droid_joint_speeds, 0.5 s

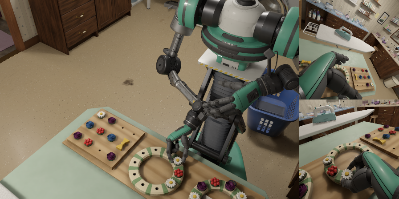R joints 20 12 -55 98 -30 -76 128, 499 5 47, 56 41 -72, 59 -81 1, 17, tips 18 24 125, 15 67 125, 7 45 63, -11 43 56, -22 42 51. L joints 27 45 -10 132 71 -65 77, 430 76 375, -2 -90 -44, -99 -3 12, 96, tips 15 12 123, 21 -106 124, 4 -106 125, -13 -107 122, -28 -104 102. Torso joints 331. Camera 1141 282 1021, -61 -39 -69, -54 84 1

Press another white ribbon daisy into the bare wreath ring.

[0.00, 0.00, 0.01, 0.06, 0.01, -0.04, -0.04, 0.77, 0.000, -0.060, 0.018, -0.009, 0.054, 0.019, 0.000, 0.000, 0.000, 0.000, 0.000, 0.000, 0.000, 0.000, 0.000, -0.01, 0.01, 0.01, 0.02, 0.00, 0.00, 0.01, 0.00, 0.000, 0.000, 0.000, 0.000, 0.000, 0.000, 0.000, 0.000, 0.000, 0.000, 0.000, 0.000, 0.000, 0.000, 0.000, 0.000]
